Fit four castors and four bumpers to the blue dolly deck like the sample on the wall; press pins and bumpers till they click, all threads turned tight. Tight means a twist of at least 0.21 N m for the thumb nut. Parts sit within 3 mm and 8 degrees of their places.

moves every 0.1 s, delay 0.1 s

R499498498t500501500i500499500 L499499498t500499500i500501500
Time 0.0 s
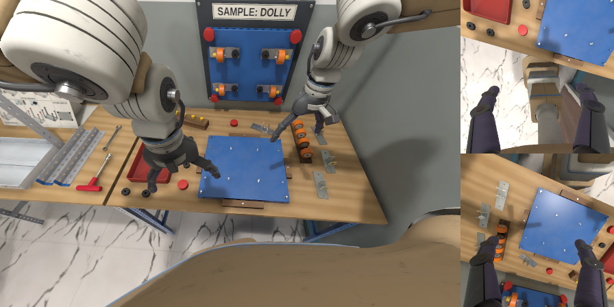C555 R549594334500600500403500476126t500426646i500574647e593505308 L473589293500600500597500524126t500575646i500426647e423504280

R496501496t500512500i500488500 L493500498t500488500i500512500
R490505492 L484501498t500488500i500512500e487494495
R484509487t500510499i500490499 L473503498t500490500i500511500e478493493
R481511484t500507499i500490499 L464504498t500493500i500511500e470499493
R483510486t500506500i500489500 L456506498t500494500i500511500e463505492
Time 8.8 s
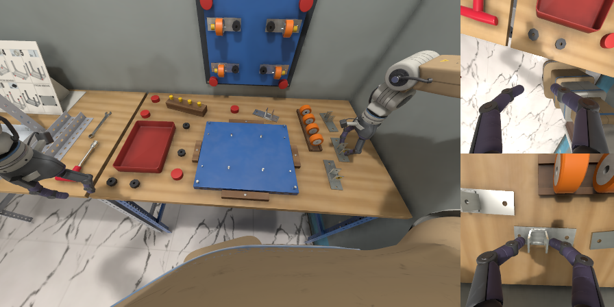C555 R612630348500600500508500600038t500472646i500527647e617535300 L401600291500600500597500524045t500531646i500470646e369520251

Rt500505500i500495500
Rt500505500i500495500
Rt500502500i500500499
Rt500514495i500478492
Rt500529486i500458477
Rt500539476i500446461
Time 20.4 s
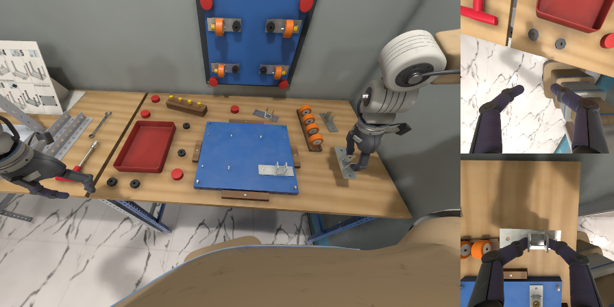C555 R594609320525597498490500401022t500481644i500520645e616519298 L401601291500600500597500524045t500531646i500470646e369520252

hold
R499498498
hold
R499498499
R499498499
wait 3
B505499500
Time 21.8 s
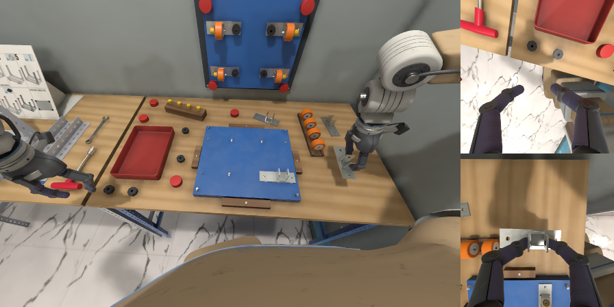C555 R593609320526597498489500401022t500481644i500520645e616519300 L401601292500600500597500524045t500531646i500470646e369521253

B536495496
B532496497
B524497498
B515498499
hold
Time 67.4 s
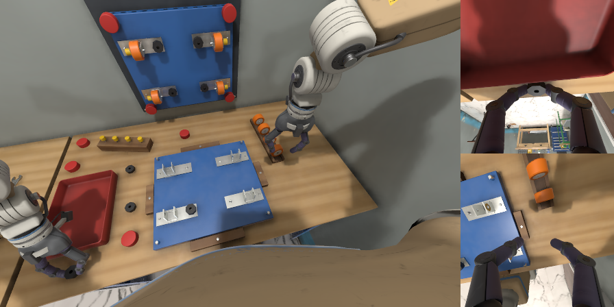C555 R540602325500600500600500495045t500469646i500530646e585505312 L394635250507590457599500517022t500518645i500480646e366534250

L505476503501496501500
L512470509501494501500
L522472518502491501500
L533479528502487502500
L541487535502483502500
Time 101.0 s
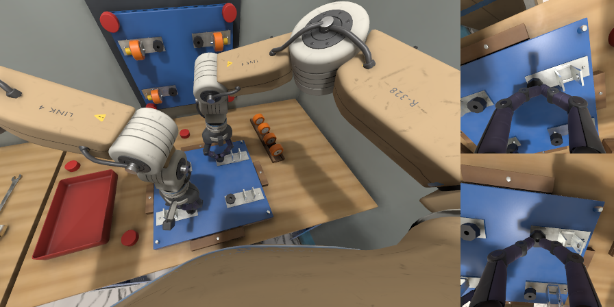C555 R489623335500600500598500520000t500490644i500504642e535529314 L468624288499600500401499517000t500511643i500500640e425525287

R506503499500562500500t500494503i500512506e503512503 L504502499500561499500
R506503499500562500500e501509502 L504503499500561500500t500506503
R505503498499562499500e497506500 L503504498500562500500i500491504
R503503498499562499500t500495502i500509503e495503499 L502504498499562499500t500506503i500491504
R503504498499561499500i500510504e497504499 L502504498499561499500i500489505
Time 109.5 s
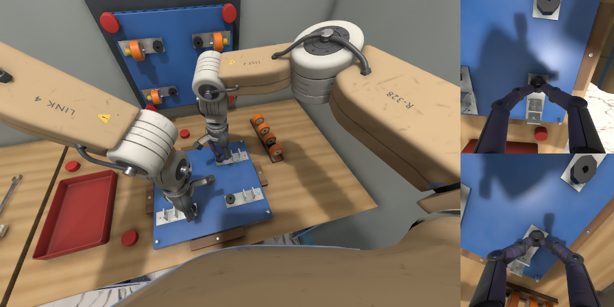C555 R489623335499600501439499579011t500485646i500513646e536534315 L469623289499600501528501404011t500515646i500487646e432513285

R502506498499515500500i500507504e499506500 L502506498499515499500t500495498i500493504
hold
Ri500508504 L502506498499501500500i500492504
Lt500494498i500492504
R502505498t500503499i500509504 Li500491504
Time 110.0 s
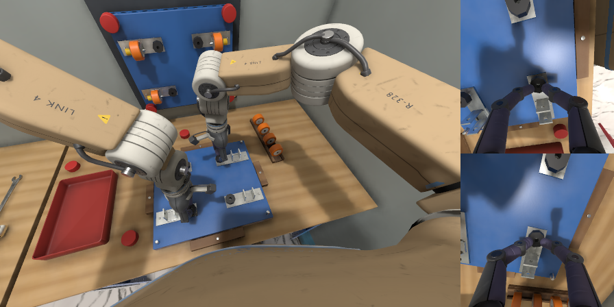C555 R489623335499600501458499591011t500485646i500513646e536535316 L469623289499600501506501400011t500516646i500488646e433512284

R502501498 L502501498
R502496498499496499500 L502497498499496500500
R502496498500475499500i500509504 L501496499499475500500t500495498
R501498498500453500500t500499500i500505502 L500498499499453500500t500502500i500493502
R500498498500443500500t500498501i500496498 L501499498500443499500t500504501i500503498
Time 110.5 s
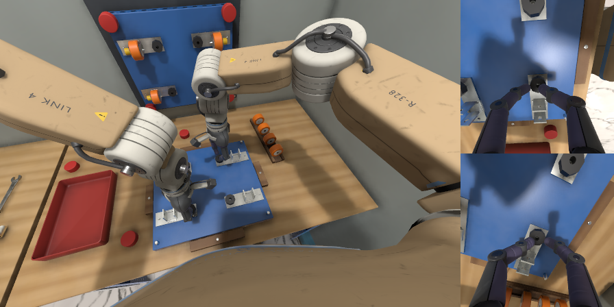C555 R490622334500600500437500578017t500487645i500521650e536533315 L469622288499600500531500405013t500510644i500480650e432511283

R500498498500440500500i500493497e495488496 L501499498501440500500i500506497
R501499498500438500500i500494497 L500499498500439500500t500502501i500506497
R501499498500439500500 L500499499500439500500
R501499499500440500500 L500499499500439500500e493510503
R501499499500441500500e495497497 L500500498500440500500
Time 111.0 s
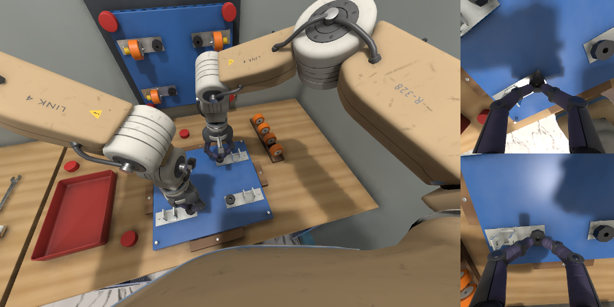C555 R490622334500600500403500477012t500485646i500514647e535527313 L469622288501600499599499486012t500514646i500485647e427517285

R501499498500440500500e498500499 L500500499500440500500
R501499498500440500500e498502499 L501500499500440501500
R500499499500439500500e497504499 L501499499500439501500
R500499499500440500500e498504500 L500499499500440500500
R501499499500440500500e496502498 L500499499500440500500
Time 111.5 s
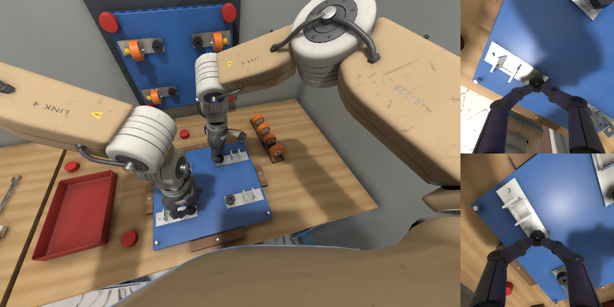C555 R490623334500600499478499402012t500485646i500514647e534526313 L469623288500600500555500583012t500514646i500485647e425523286

R501499499501440500500e498501499 L500499499500440500500
R500499499501440500500e499502500 L501499498500440500500
R501499498500439500500e499503500 L500499498500439501500
R501499498500439500500e498502499 L500499499500439501500e498507501
R501499499500439500500e498501499 L501499500500439500500e501499500
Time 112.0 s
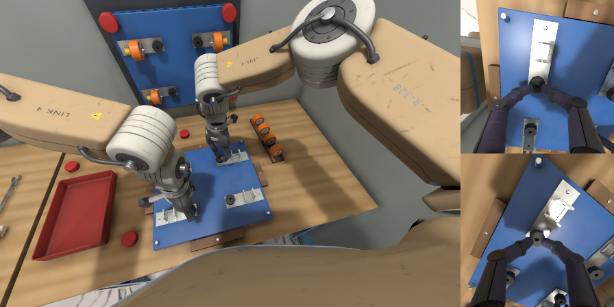C555 R490623334500600500578500438012t500485646i500514647e534526313 L469622288500600500449500586012t500514646i500485647e422528287

R500499499500440500500e499501500 L501500499500440500500
R500499499500439500500e498501499 L500499499500439500500e500502500
R501499499500439500500e499501499 L500499499500439500500e501499500
R501499499500440500500e498501499 L500499499500440500500
R501499498500439500500e499501500 L500499498500439500500e501502499
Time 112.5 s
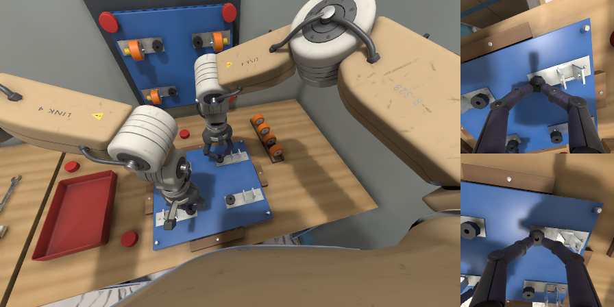C555 R490623334500600500590500544012t500485646i500514647e534525312 L469623288500600500400500491012t500514646i500485647e423528287

R500499499500440500500 L500499499500440500500e500497500
R500499499500440500500 L500499499500440500500
R501498499500443500500 L501499499500443500500
R501499499500465500500 L500500498500465500500
L500499499500486500500
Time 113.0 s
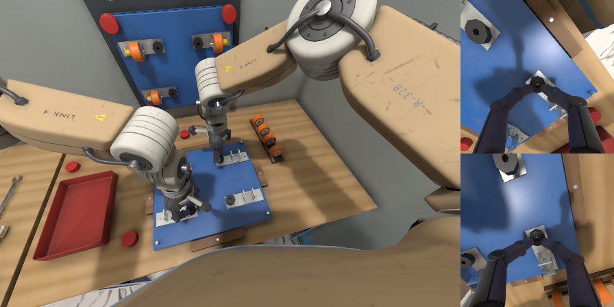C555 R490623334500600500506500600012t500485646i500514647e532522311 L469623288500600500458500409012t500514646i500485647e422530287

R501498499500498501500
R501498499
hold
hold
hold
R501504498 L500504499
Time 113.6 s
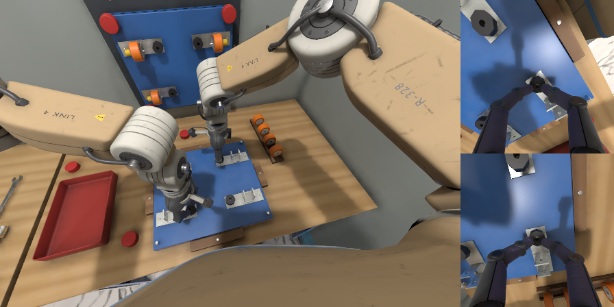C555 R490623334499600500501500600012t500485646i500514647e532521311 L469623288500600500463500407012t500514646i500485647e422531287

R501508498500504500500 L500508499500504500500
R500507498500525500500 L500507498500525500500
R500506498499547500500 L500507499500547500500e504494500
R500506498499559500500 L500507499500559500500
R500506498499561500500i500500502 L500507499500561500500i500501501
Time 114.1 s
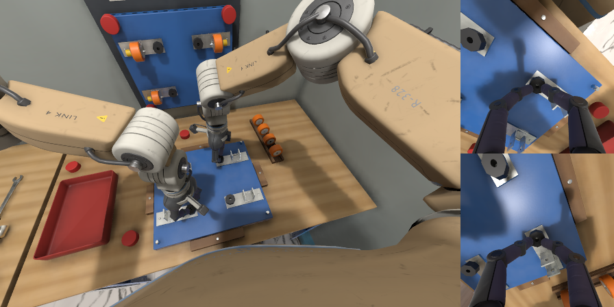C555 R489624335500600501536499593012t500485646i500514645e532524313 L469624289500600500433500425012t500514645i500485646e423529288

R500506498500561500500 L500507499500561500500t500500501
R500506499500561500500 L500507499500561500500i500501502
R500506499499561500500 L500507499500561500500t500500502e505493500
R500506499500560501500t500502499 L499507499500561500500e507492499
R500506499500562501500i500501502 L499507500500562500500e506494499
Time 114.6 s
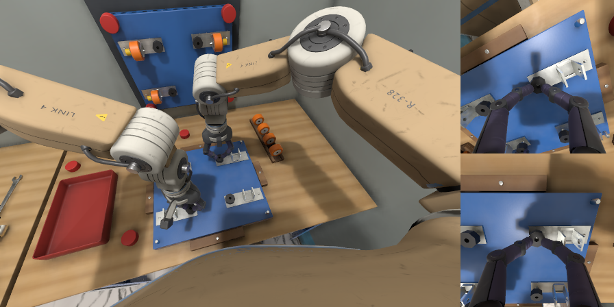C555 R489624335501600500600499509012t500485646i500514646e534531315 L469624289500600500404500527012t500515646i500486646e425524288

R501506499500561500500i500501503e501512501 L500507500500561500500e504496500
R500506499500562500500e499506500 L500508500500562500500e506496500
R500506500500562500500e500504500 L500508500500562500500e508496500
R501506500500562501500e501505501 L500508500500562500500e507497499
R501506500501561500500i500502503e501504501 L501508500500561500500t500501501e510495499
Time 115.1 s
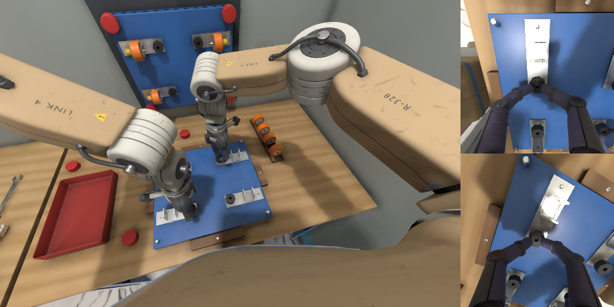C555 R489624335501600499551499414012t500484646i500513646e534534315 L469623289500600500484500599012t500514646i500486647e428518286

R501506500501562500500t500503499e501504500 L501508499500562500500e505503501
R502506500501561500500e501505501 L501508499500562500500t500502501e502507502
R502506500501562500500e501505501 L501508499500562500500e501507502
R502507500501563500500t500504500e500504500 L501508499500562500500i500502501e503506501
R502507500500562500500i500503504e500504500 L501508499500562500500t500503501e504504501
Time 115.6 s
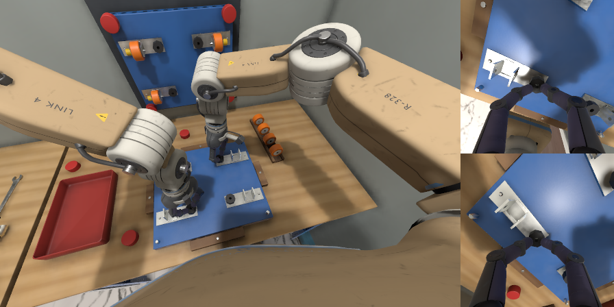C555 R489624335500600499445499416012t500484646i500513646e535535315 L469623289500600500581500558012t500513646i500485647e430515286

R503507500500562499500t500504499e499505500 L501508499500562500500e500507503
R503507499500562499500e499506500 L501508499500562500500i500502501e502506502
R503507499500562499500e499505500 L501507499500562500500i500502501e499510503
R503507499500561499500i500504503e498505499 L501507499500561500500i500502501e501506502
R503507499500562499500t500504498e497505499 L501508499500562499500e502505501
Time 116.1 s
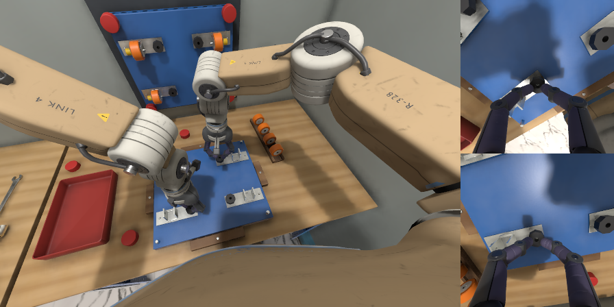C555 R489623335499600500401499514012t500485647i500513647e536534316 L469623289499600500587500451012t500514646i500486647e430516286

R503507498500561499500e498507499 L501507498500561500500e503504501
R503507498499558499500i500505503e498508499 L501507498500558500500t500502501
R503507498499536499500t500505498 L501507498499536500500
R502507497499514499500 L501507498499515500500
Ri500506503
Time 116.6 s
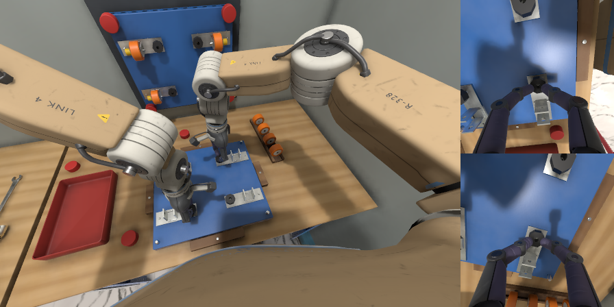C555 R489624335499600501456499590012t500484646i500513646e536535315 L469624289500600500509500400012t500515646i500487647e431514285

Li500500501
R502506498
R502501498t500506498 L501502497t500501501
R502497498499497499500 L501498497500496500500
R502497498500476500500i500506503 L501497498500475500500i500500501
R501497498500453500500t500498500i500505502 L500497498500452500500t500499499
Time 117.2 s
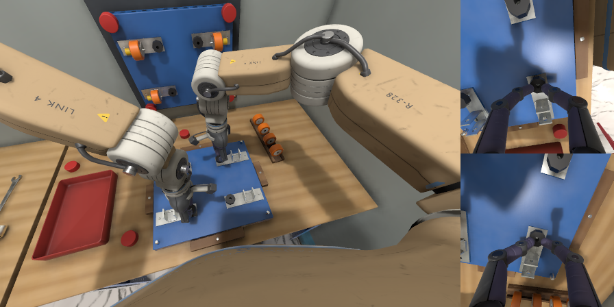C555 R489623335500600500457500590010t500487646i500514647e536535315 L469623289500600500507500400012t500515646i500487647e432513284

R500498498500442500500t500496501 L500499498500443500500i500500499
R500499498500439500500t500496501i500497498e495488496 L500499498500439500500
R500499498500439500500i500496497 L500499499501439500500
R501499499500439500500t500499501i500496498 L500499499501439500500i500499500
R501499499500440500500i500498499 L500500499500440500500
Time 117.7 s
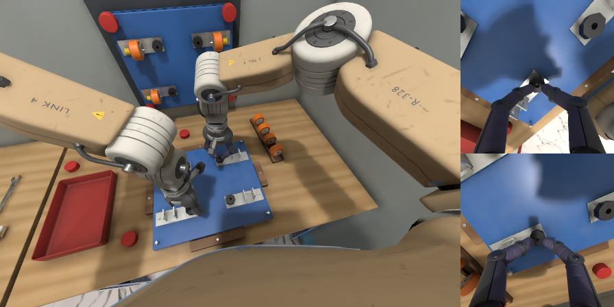C555 R490623334500600500401500511013t500486645i500516648e535529314 L469623288500600500589499454011t500515646i500487647e427518285

R501499498500440500500e496495497 L500500499500440500500
R500499499500440500500e496500498 L500499499500439501500e495509502
R501499499500439500500e496502498 L500499499500439501500
R501499499500440500500e496502498 L501500499500440500500
R501499498500440500500e498501499 L500500499500439500500
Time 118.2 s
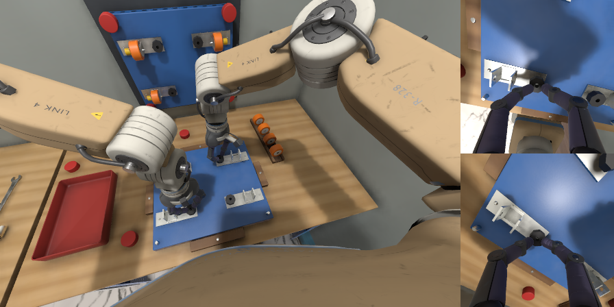C555 R490623334500600499447499415012t500486646i500514647e534526313 L469623288500600500580500560012t500515646i500486647e424524286

R500499499501439500500e499502500 L500499498500438500500
R501499499501440500500e499503500 L500499498500440500500
R501499499500439500500e497503499 L500499499500440500500e497506500
R501499498500439500500e498503499 L501499499500439500500e501499500
R500499498500440500500e499502500 L501499499500441501500
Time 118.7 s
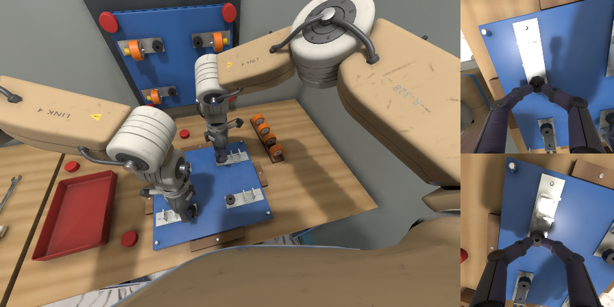C555 R490623334500600500544500410012t500486646i500514647e534526313 L469623288501600500491500600012t500515646i500486647e422529287

R501499499500439500500e498503500 L501499499500439500500e501502499
R501499499500440500500e498502499 L500500499500440500500e500498500
R501499499500439500500e498501499 L500499499500439500500
R500499498500439500500e499501499 L500499499500439500500e499502501
R500499499500440500500e499501500 L500499499500440500500e500499500
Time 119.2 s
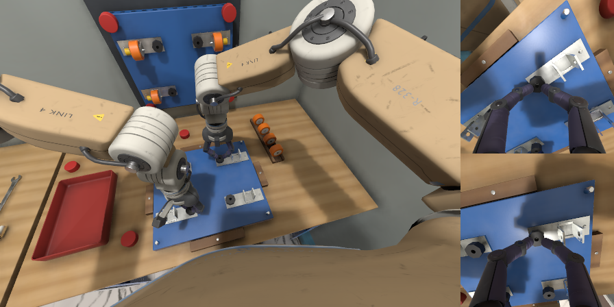C555 R490623334500600500600500500012t500486646i500514647e534526313 L469623288500600500407500536012t500515646i500486647e423528287

R501499499500439500500e498501499 L500499499500439500500
R501499499500439500500 L500499499500438500500e499501500
R500499498500439500500 L500500498500438500500e499499500
R500498499500443500500 L501499499500443500500
R501499499500463500500 L501499499500464500500
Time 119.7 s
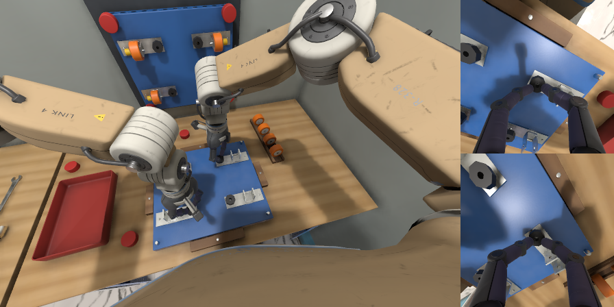C555 R490623334500600500534500594012t500486646i500514647e532523312 L469623288500600500435500424012t500515646i500486647e423528287

L500498499500486500500
R501499499500498501500 L500499499
hold
R500498499500500500500
hold
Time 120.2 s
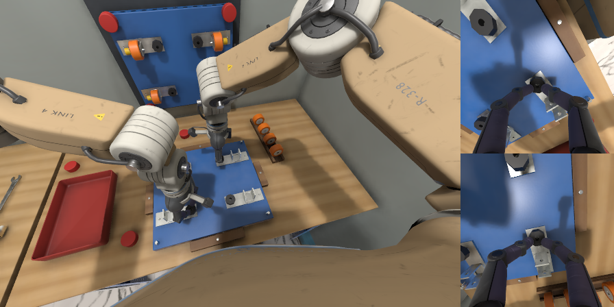C555 R490623334500600500501500600012t500486646i500514647e532521311 L469623288500600500463499407012t500515646i500486647e422530287

hold
R501504498 L500503499
R501508498500504500500 L500508499500505500500
R501507498500525500500 L500507498500525500500
R501507498500548500500 L500506498500547500500e503496500
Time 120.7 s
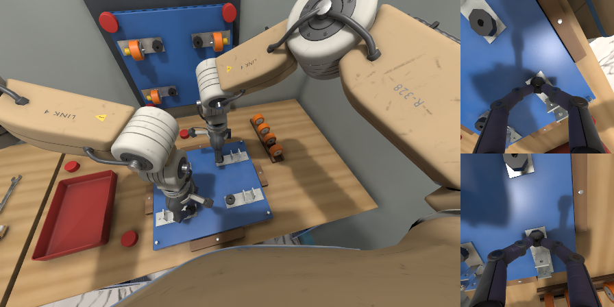C555 R489624335500600501503499600012t500485646i500514646e532522311 L469624289500600500461500408012t500516646i500487645e422530287

R501506498499558500500 L500506498500558500500t500499500e507493499
R501506498499562500500i500500502 L499506498499562501500t500498500i500498502e506493500
R501506498500562500500 L499506498499563501500i500498503e506495500
R500506498500562500500 L499506499500563500500e507494499
R500507499500561500500t500501499i500501502 L499506499500561500500
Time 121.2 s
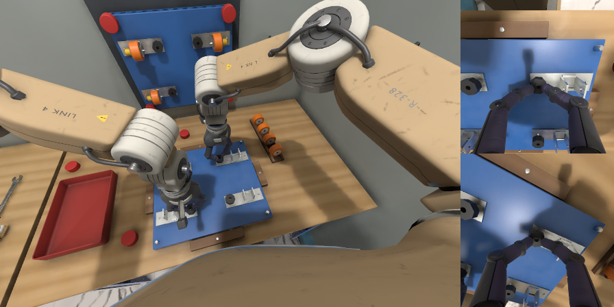C555 R489624335500600501586499551012t500485646i500514646e533529314 L469624289500600500401500484012t500516646i500487645e424525287

R500507499500562500500 L499506499500561501500t500497500i500497503
R500507499500562501500t500502499 L499506500500562501500
R501506499500561501500i500501503e502511501 L499506500500561500500i500496504e507495499
R501506499500562501500e500506500 L500507500500562500500t500497500e510493498
R501506500500561500500e500505499 L500507500501561500500
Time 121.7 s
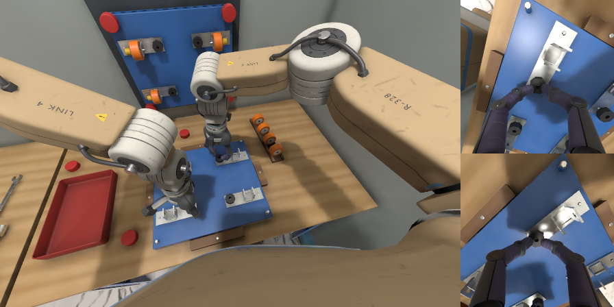C555 R489624335501600500589500454012t500484646i500513645e534534315 L469624289500600500434500575012t500515646i500487645e427520287

R501507500500561500500i500502503e499504499 L500507500501561500500
R501507500501561500500e501504500 L501507500500561500500e505502501
R501507500501562500500t500503500e502505501 L501507500501562500500i500497504e503506502
R502507500501562500500t500504500i500503504e502505501 L501507500501562500500t500498499i500497504e504504501
R502507500501562500500e501505501 L501507499501562500500e502506502
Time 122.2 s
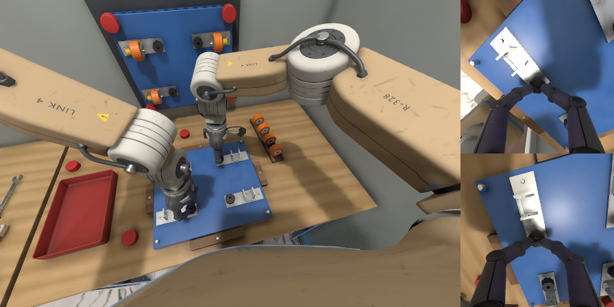C555 R489624335500600499487499401012t500484646i500513646e534535315 L469624289500600499548501588012t500514647i500486646e429516286

R502507500500561500500e502506500 L501507499501561499500
R502507500500561499500e500505500 L501507500500561499500i500496504e498507503
R502507499500562499500t500504498e499504500 L501508499500562499500e501507502
R503508499500561499500i500504503e500505500 L501508499500561499500e500508502
R503508499500560499500e500506500 L502508499500560499500t500498498e501506502
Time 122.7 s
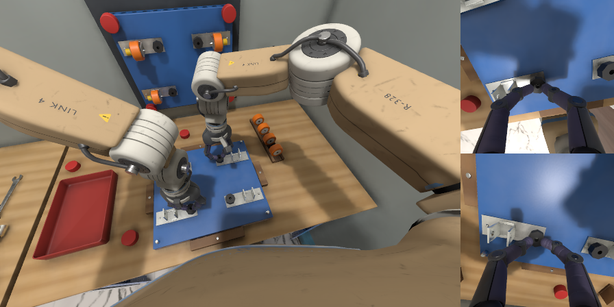C555 R489624335499600499404499471012t500485647i500513646e535535315 L469624289499600499600501493011t500515647i500487646e430515286

R503507499500562499500e499505500 L502508499500562499500t500497498i500495504e498509503
R503507498500561499500e498505499 L502507498499561499500e499508502
R503507498500562499500t500505498e498507499 L502507498499562499500i500494504e504503500
R503507498499558499500i500505504e498507499 L502507498499559499500i500493504
R502507498499537499500e496505498 L501507497499538499500
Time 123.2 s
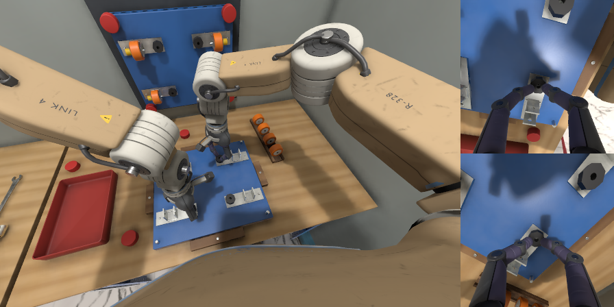C555 R489624335499600501423499564012t500484647i500513646e536535316 L469624289499600501549501413012t500516646i500488646e431515285

R502507497499515499500t500505497 Lt500495498
Rt500506497i500506503 L501507498498503500500i500492504
hold
Li500491504
R502506498t500506498i500506504 L501506497
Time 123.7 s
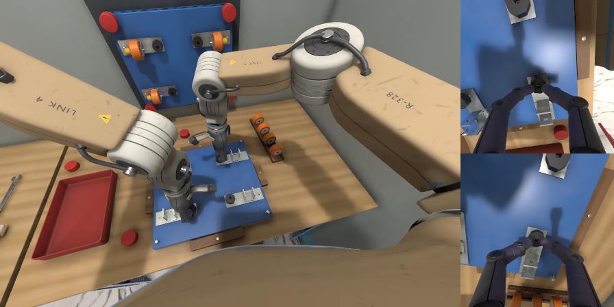C555 R489623335499600501458499591012t500485646i500514646e536534316 L469624289499600501506501400012t500516646i500487646e432513285

R502502498i500506504 L501502497t500494499i500491505
R502497498499496499500t500506498 L501497498499496500500i500491505
R502497498499475499500t500502499 L500497499499475500500t500497499
R501498498500453500500t500497501 L500499499500453500500t500503501
R500499498500442500500t500496502i500499499 L501499498500442500500t500504501i500503498
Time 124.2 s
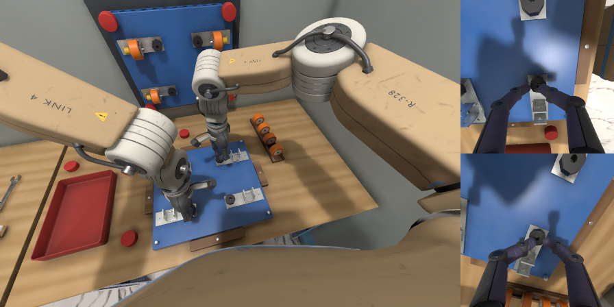C555 R490623334500600500437500578012t500490644i500518650e536533314 L469623288500600500530500405014t500510645i500479651e431513284

R501498498500439500500i500496497e495487496 L501499497500439500500i500506496
R500498498500440500500t500498501i500496497 L500499498500440500500i500506496
R501499498500440500500i500497498 L500499499500439500500
R501500499500439500500 L500500499500439500500
R501499499500438500500e495498498 L500500499501438500500e495509501
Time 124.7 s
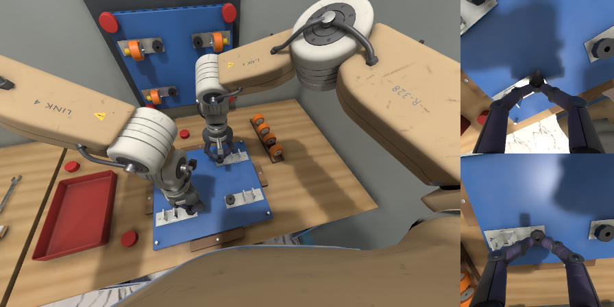C555 R490623334500600500402500478012t500486646i500514647e534527313 L469623288500600499599500485012t500514646i500486646e427519286

R500499498500439500500e499503500 L501499499501439500500
R501499499500440500500e499503500 L501499498500439500500
R501499499500439500500e498502499 L501499499500439500500
R500499499500439500500e497503499 L500500499500439500500
R500499498500440500500e497503499 L500500499500440500500
